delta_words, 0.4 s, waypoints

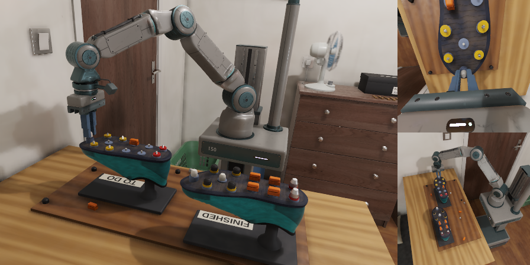R -309 323 798, 0 100 1, -28 1 -96, 14. Base. Camera 1334, 2 36 93, 100 -6 0

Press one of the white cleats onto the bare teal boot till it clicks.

R down 10 tipaway 0 close 14 B500500500
